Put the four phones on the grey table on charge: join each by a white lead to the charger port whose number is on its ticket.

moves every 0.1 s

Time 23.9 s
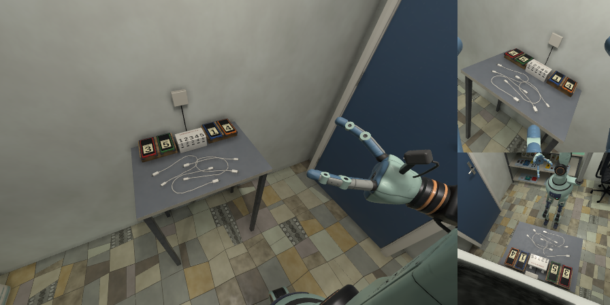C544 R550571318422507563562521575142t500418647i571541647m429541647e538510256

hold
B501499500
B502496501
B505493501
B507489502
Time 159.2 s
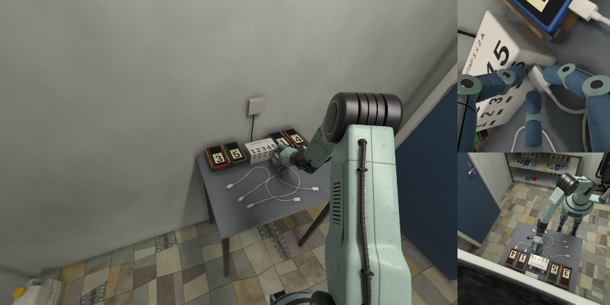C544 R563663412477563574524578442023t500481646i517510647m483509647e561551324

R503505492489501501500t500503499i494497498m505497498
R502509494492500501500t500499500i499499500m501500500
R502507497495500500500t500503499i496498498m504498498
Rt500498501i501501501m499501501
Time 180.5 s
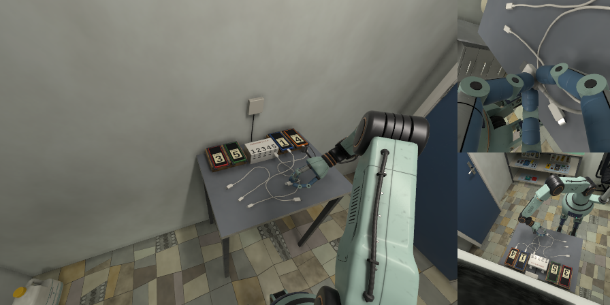C544 R568658367422560486559580513008t500492643i514503645m487503645e582562324

R494501510500536500500
R493502511500537500500
R493502512500537499500
R494502513499536499500
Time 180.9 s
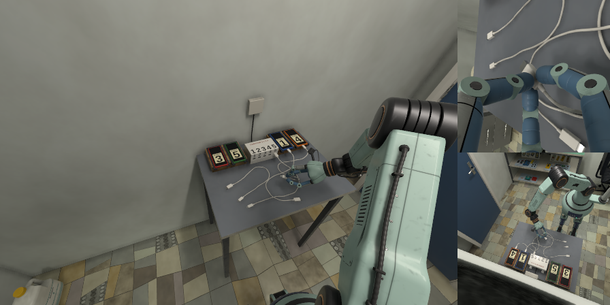C544 R565658374425560529557580481008t500492643i514503645m487503645e581551318

R494503515499536500500
R493504518500536500500
R493505520500536499500
R491507525500535499500
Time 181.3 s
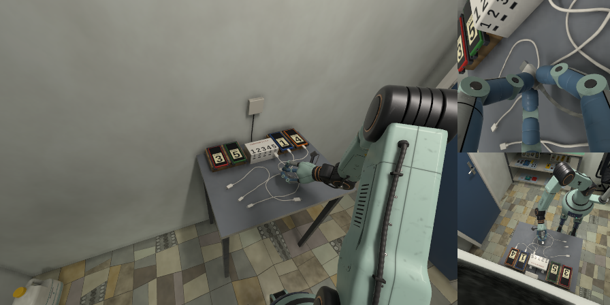C544 R563660384450560563539580454008t500492643i514503645m487503645e574544315

R490509529499532499500
R489510531499525499500
R489510529500519499500
R491508523500512499500
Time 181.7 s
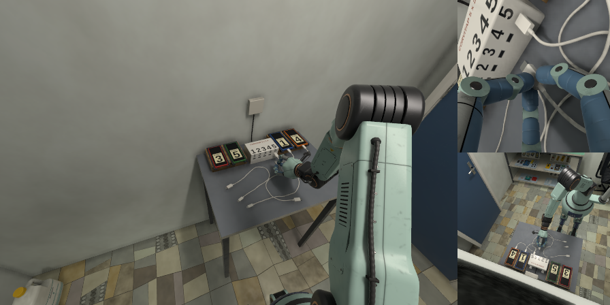C544 R560664397474561575522580443008t500492643i514503645m487503645e563545320

R493505516500506500500
R496502508500503500500
hold
R500500500
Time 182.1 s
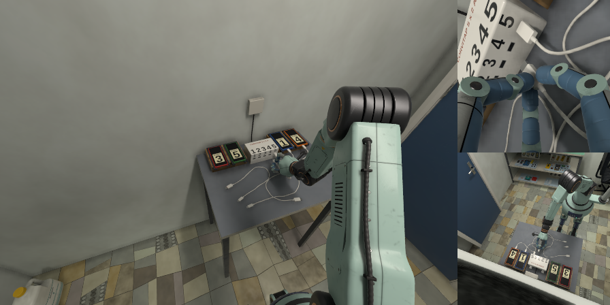C544 R559665400477561576519579442008t500492643i514503645m487503645e560547322

hold
hold
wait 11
R498500505501500500500
R496501510501500499500
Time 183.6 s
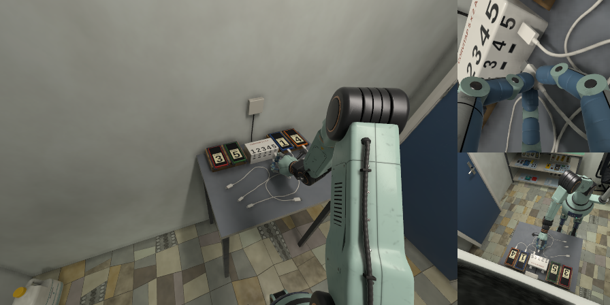C544 R559665401477560577520580443008t500492643i514503645m487503645e560547322

R495502514
R494502516501499499500
R495501514
R497500509
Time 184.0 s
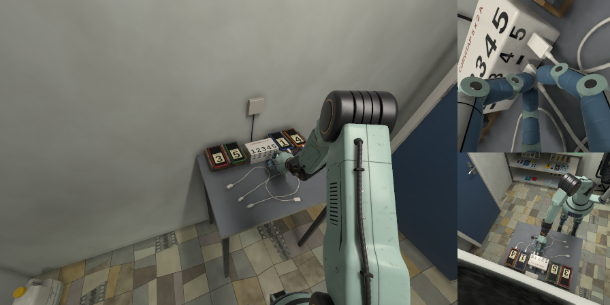C544 R557665407477560577521580444008t500492643i514503645m487503645e558550324

R498499505t500501500i489498495m511498496
R499500502
hold
Ri488498495
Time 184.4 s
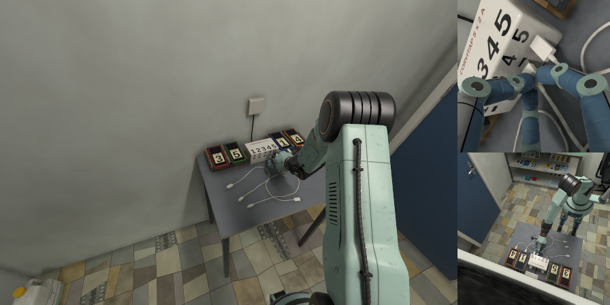C544 R556665408478560577521580444007t500493643i514503645m487502645e558550324

hold
hold
Rt500501500m512499495
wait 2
R500501500502498498500m512498495
R501501501505497496500
R500501502
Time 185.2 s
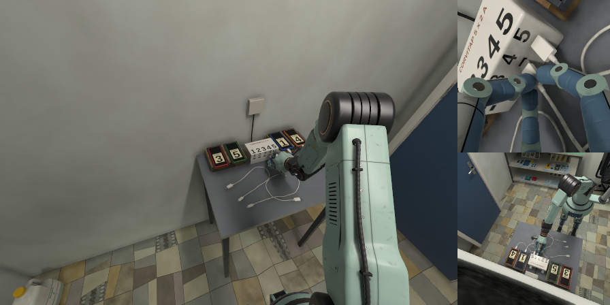C544 R557665408478558578525581447007t500494643i514503645m487502645e558551325

R499501503501499499500
R498500504
R498500504i488497495
R498498504495500499500
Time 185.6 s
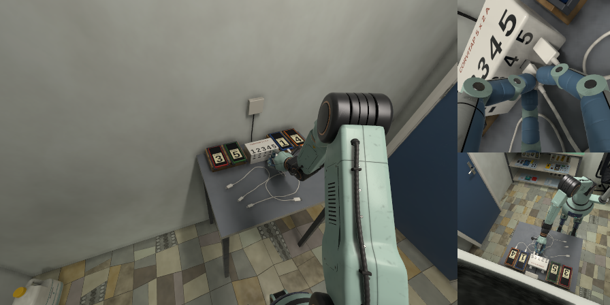C544 R556665409478557579526581448007t500494643i513504645m487502645e558551325

R498497505491500497500i488497495
R499499504498500499500
R500503503508500503500
R500506502512500505500
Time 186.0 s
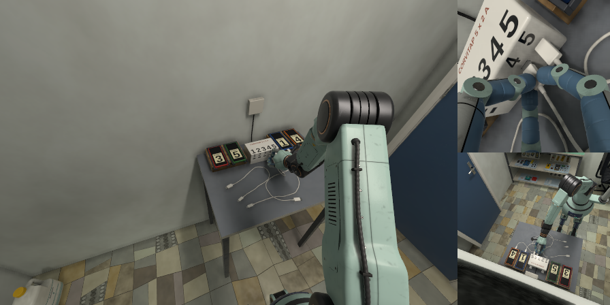C544 R556665410478559578526580447007t500494643i514504646m487502645e558551325

R500505502511500504500
R499502503503500501500
R499498505493500498500
R498494505489499496500
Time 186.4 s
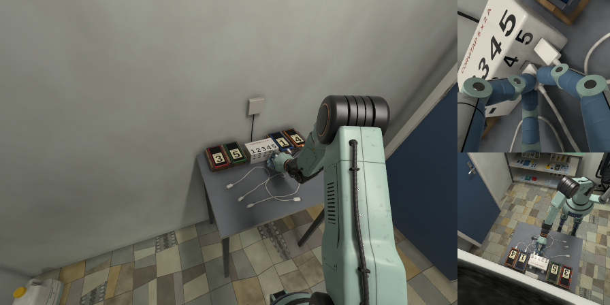C544 R556666410477556580525583449007t500494643i513504646m487502645e558552326

R498495505489499496500
R499500504498500499500
R500503503508500502500
R500506503512500504500
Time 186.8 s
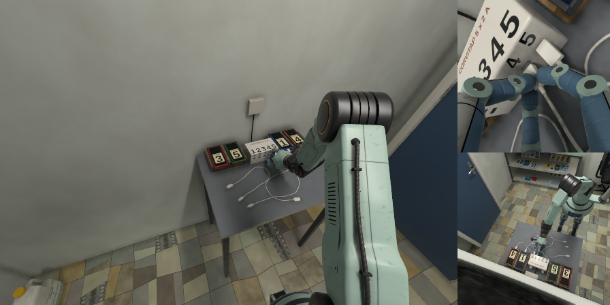C544 R556665410477559578527580447007t500494643i513504646m487503645e558551325

R499505503511500504500
R499501504503500501500
R499498505494500498500
R499497504494500498500
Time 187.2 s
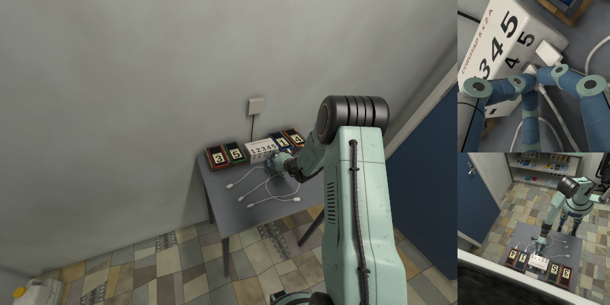C544 R556666410477555580525583450007t500494643i513504645m487503645e558553326

R499499504
hold
hold
R499499503m512497495
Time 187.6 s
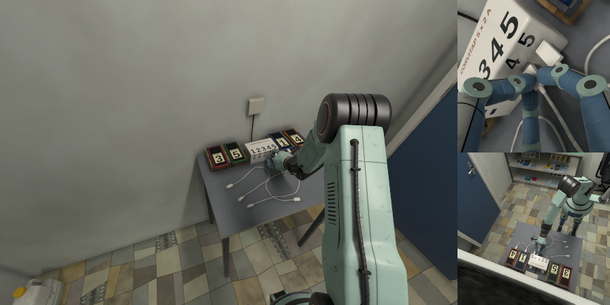C544 R556665410477557579526582448007t500494643i513504645m487503645e558552326

R499499502t500497501i492499497m508499497
R500499501t500491503i498502500m501503500
R500498501t500488504i503505501m497506501
R500498500t500490503i504505501m497506501
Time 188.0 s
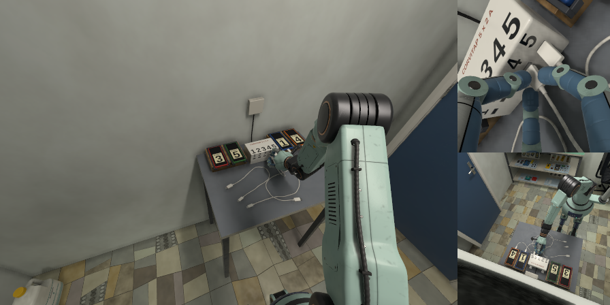C544 R556665410477557579526582449014t500486645i514507646m485505646e558551325

R500498499i504504500m498506500
R501497498i503503500
R501497498m500501500
Ri500501500
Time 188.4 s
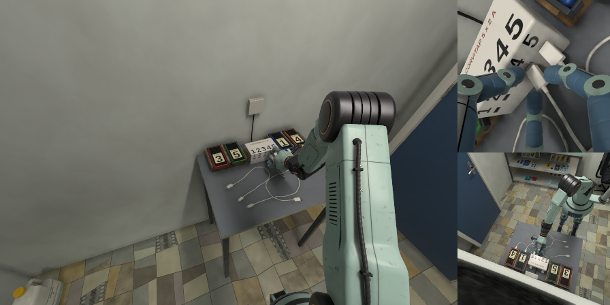C544 R556663409477557579526582449024t500481647i518511646m483511646e558550324

Ri499499500
hold
hold
R499499498496501497500
R499499496492502494500t500501500m501499500
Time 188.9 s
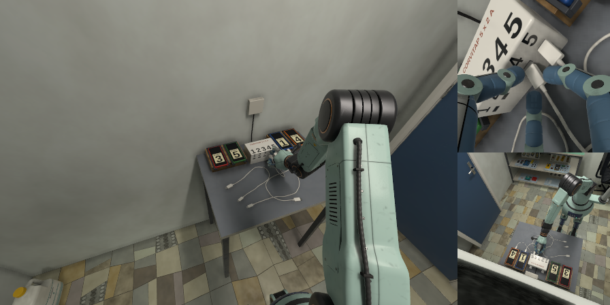C544 R556663409479561577528579445023t500481647i517510646m483510647e557549324

R498499496492502493500t500504498i496497498m505497498
R498501497494502493500t500507497i491495496m509494496
R499504498497501492500t500501499i498499499m502499499
R499506498500501491500t500502500i497498499m503498499
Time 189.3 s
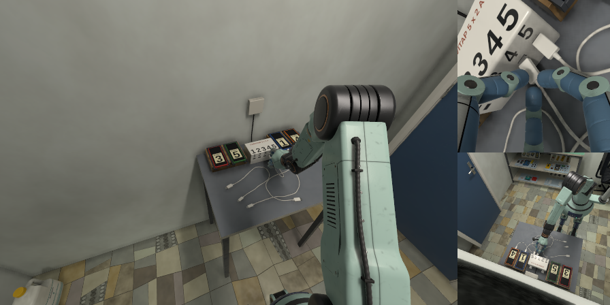C544 R556665407488568573535571439012t500485645i512507644m489507644e553546322

R500506499501501492500t500496502i504502502m495503502
R500506500502501493500i504502502m496502502
R500504500502500495500m495503502
hold
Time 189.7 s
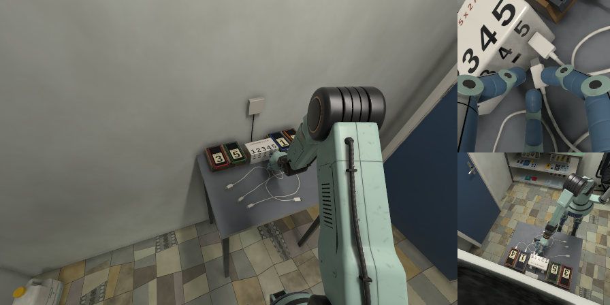C544 R556666407495567574541569441019t500482646i515509646m485509646e551547323

R500500500m499501501
Rt500504500i497498500m504498500
Rm504498500
Rt500505500i496498500m505497500
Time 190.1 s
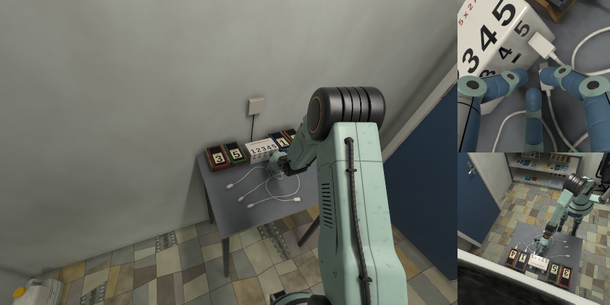C544 R556667407495567574541569441014t500485646i513507646m487507647e551548323

Rt500504500i496498500m504498500
Rt500502499i498499499m503498498
Rt500505498i493496497m507496496
Rt500501499i499499499m502499499
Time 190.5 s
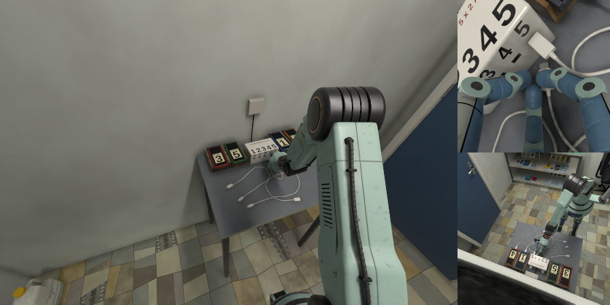C544 R556666407495567574541569441003t500490645i509505645m492504644e551547323

Rt500503499i496498498m505497498
Rt500505498i494497497m507496497
Rt500506497i492496496m508496496
Rm507496496
Rt500497502i503502503m496503503
hold
R500500501m496502502
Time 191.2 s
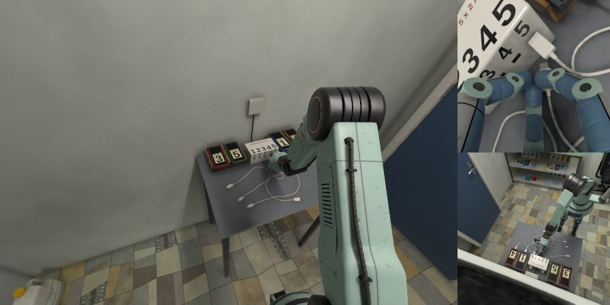C544 R556666407495567574541569441005t500489646i509505646m492505646e551547323

R500500502
R500499503
R500499504
R500499505
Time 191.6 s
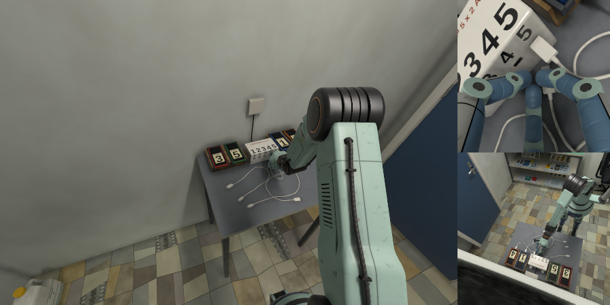C544 R556666409495567574541569441006t500489646i510505647m490505646e551548323

R499499504
R499499504
R499499503
R500499502
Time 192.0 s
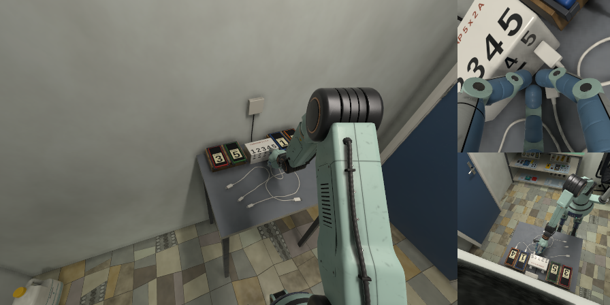C544 R556666410495567574541569441006t500489646i510505647m490505646e551548324

R500500502
R499500502
R499500502
R499499502
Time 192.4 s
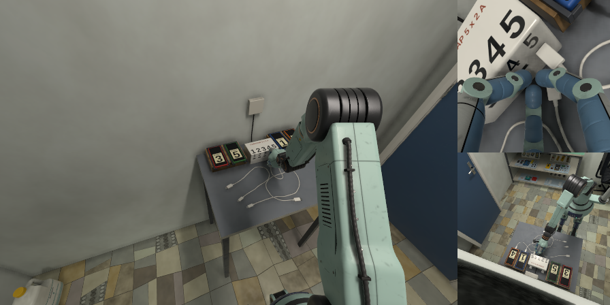C544 R555666411495567574541569441006t500489646i510505647m490505646e550548324

R499500502
R499500502
hold
hold
hold
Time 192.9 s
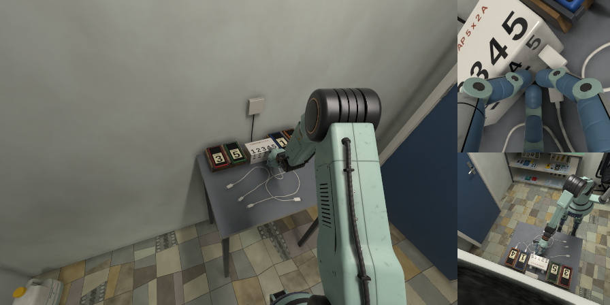C544 R555666412495567574541569441006t500489646i510505647m490505646e550549324

R502500497
R503500494t500495500i504503500m496503500
R503499493499500502500
R503499493498500505500t500495500i505503500m495503500
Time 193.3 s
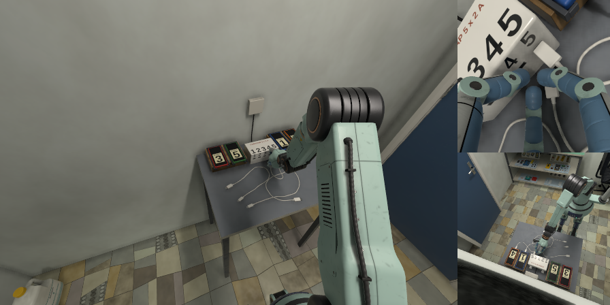C544 R556666410494567574540570440012t500486646i512507647m488507646e551548323

R503498493497500507500t500497500
R503497494497500508500
R503496496497500509500
R503496497497500509500
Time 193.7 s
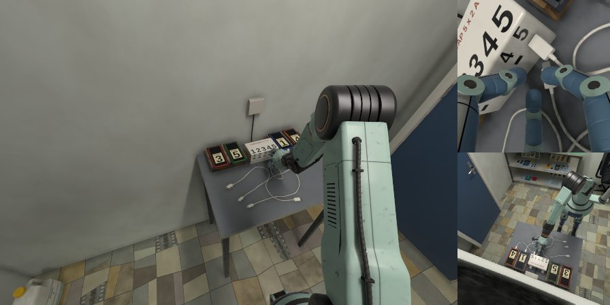C544 R557664407486569571532571438019t500483646i515509647m485509646e554546322

R502497498498500506500
hold
hold
hold
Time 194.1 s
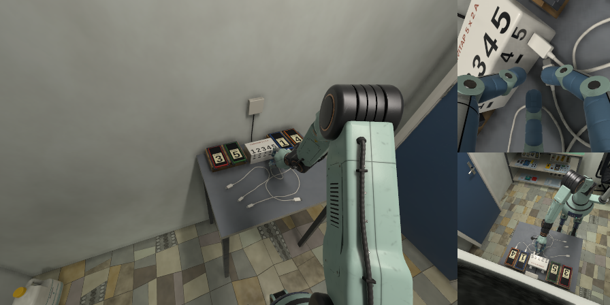C544 R557664407482569570528572436019t500483646i515509647m485509646e556546321

R498501500500502501500t500494500i505503500m495503500
R497503499501504502500
R494506499502508504500
R493509500502511506500
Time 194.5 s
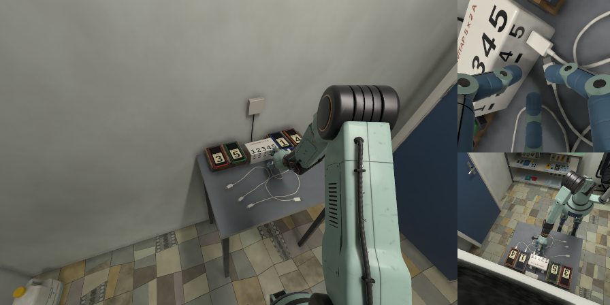C544 R556665406485567572521574436029t500477646i519511647m481511646e554546322

R495512503502510505500
R498513505502507503500
R501512506502504502500
R503510505
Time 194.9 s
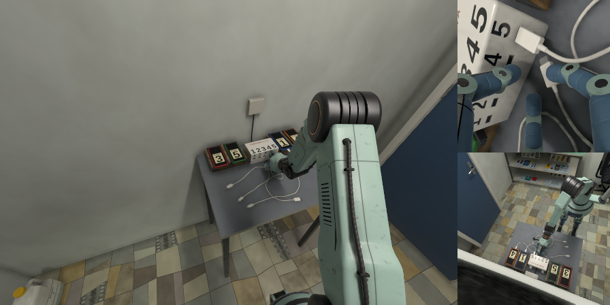C544 R555670408489564576509576436030t500477646i520512647m480512647e553551326

R503509503500500500500
R502507502t500506500i495497500m505497500
Rt500510500m509495500
R500501500t500505500m504498500
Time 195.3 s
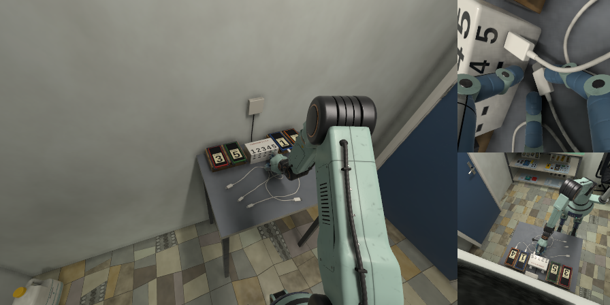C544 R556673409489564576509576436023t500481647i517510647m483510647e553554327

Rt500505500i495497500m505497500
Rt500501499i496498498m503498498
Rt500504498i492496496m507496496
Rt500505497i491496495m508496495
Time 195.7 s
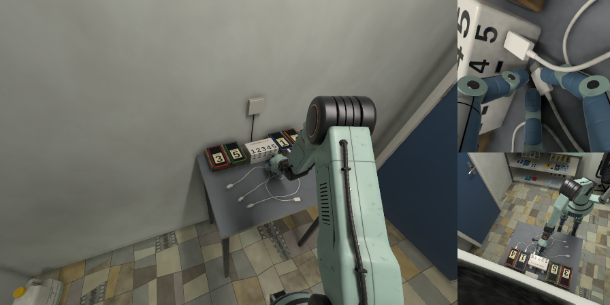C544 R556673409489564576509576436015t500486646i515507647m486507646e553554327

Rt500504498i492497496
hold
Rm507498497
hold
